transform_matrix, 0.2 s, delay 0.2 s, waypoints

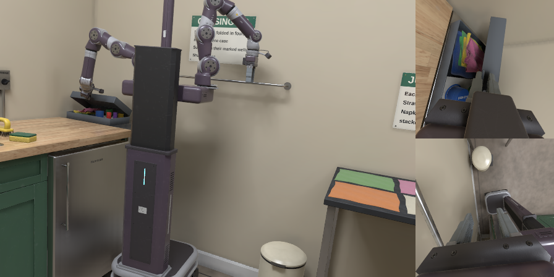R 173 -386 1274, 0 0 -100, -100 -1 0, 54. L 229 679 1076, 73 49 -48, 57 -6 82, 16. Base. Camera -1616 -763 1270, 94 30 -18, 32 -94 9
right matrix: 0.009 -1.000 0.004 0.173 -1.000 -0.009 0.002 -0.386 -0.001 -0.004 -1.000 1.274; gripper: 0.054
left matrix: -0.370 0.572 0.732 0.229 0.871 -0.062 0.488 0.679 0.324 0.818 -0.475 1.076; gripper: 0.016
base: 0.000 0.000 0.000

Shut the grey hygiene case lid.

right matrix: 0.014 -1.000 -0.004 0.174 -1.000 -0.014 0.006 -0.387 -0.006 0.004 -1.000 1.273
left matrix: -0.370 0.572 0.732 0.223 0.870 -0.061 0.488 0.680 0.324 0.818 -0.476 1.070
base: 0.000 0.001 0.000
